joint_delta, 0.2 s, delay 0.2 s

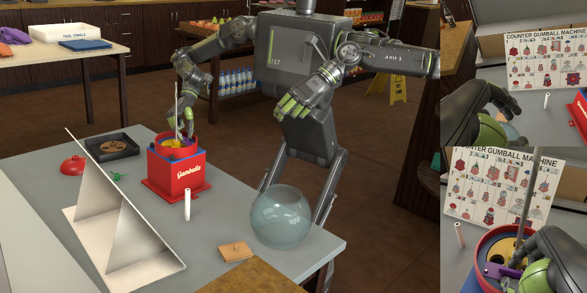R joints 5 61 -31 135 20 -57 87, 399 -193 176, 17 47 -87, 96 -27 5, 6, tips 16 33 125, 16 61 126, 6 45 64, -10 42 57, -22 42 52. L joints 99 75 -95 142 66 -53 87, 378 146 343, -1 -51 -86, -100 1 0, 31, tips 15 -24 124, 23 -69 125, 6 -70 125, -10 -40 66, -21 -39 59. Torso joints 426. Base. Camera 1319 616 722, -73 -53 -43, -60 80 5

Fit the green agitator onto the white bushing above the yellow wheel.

R496543527523536503511515t500488500i500511500m500498509r500497507l501498506 Lt500500500i500500500r500500500l500500500 B500500500
